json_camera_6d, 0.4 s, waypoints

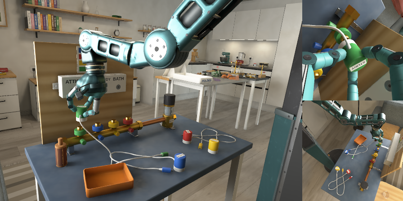R -241 33 724, -46 73 50, -64 -67 38, 31, tips 0 -21 149, 22 13 151, -22 13 150. Base. Camera 395, 6 -97 -25
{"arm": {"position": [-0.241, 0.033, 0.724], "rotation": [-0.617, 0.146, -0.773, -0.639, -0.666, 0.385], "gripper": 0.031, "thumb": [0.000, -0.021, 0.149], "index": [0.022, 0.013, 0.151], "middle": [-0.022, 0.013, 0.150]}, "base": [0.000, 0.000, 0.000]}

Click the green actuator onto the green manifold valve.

{"arm": {"position": [-0.249, 0.030, 0.734], "rotation": [-0.565, 0.178, -0.806, -0.687, -0.642, 0.340], "gripper": 0.016, "thumb": [0.000, 0.008, 0.131], "index": [-0.024, -0.010, 0.110], "middle": [0.023, -0.009, 0.112]}, "base": [0.000, 0.000, 0.000]}
